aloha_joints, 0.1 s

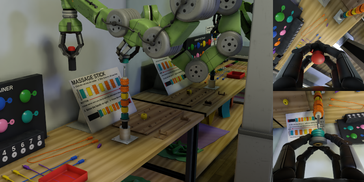R joints -11 -7 41 110 116 136 53, 542 -167 1138, 61 -11 -78, 19 98 0, 32, tips 18 -25 146, 18 23 147, -18 6 146, -18 -6 146. L joints -11 41 54 22 110 160 154, 636 88 1177, 0 0 -100, -84 -54 0, 0, tips 18 7 146, 18 -7 146, -18 -9 146, -18 6 145. Torso joints 812. Base. Camera -235 1155 1414, 45 -85 -28, -88 -47 0
[-0.194, 0.717, 0.947, 0.380, 1.920, 2.786, 2.686, 0.00, 0.018, 0.007, 0.146, 0.018, -0.007, 0.146, -0.018, -0.009, 0.146, -0.018, 0.006, 0.145, -0.190, -0.131, 0.718, 1.918, 2.016, 2.366, 0.918, 0.26, 0.018, -0.025, 0.146, 0.018, 0.023, 0.147, -0.018, 0.006, 0.146, -0.018, -0.006, 0.146, 0.812, 0.000, 0.000, 0.000]

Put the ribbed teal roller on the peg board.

[-0.194, 0.720, 0.944, 0.381, 1.921, 2.785, 2.687, 0.00, 0.018, -0.003, 0.141, 0.019, 0.008, 0.139, -0.017, 0.004, 0.140, -0.017, -0.008, 0.138, -0.136, -0.089, 0.748, 1.860, 1.992, 2.404, 0.877, 0.14, 0.018, -0.016, 0.143, 0.018, 0.008, 0.142, -0.018, -0.006, 0.140, -0.018, 0.006, 0.140, 0.812, 0.000, 0.000, 0.000]
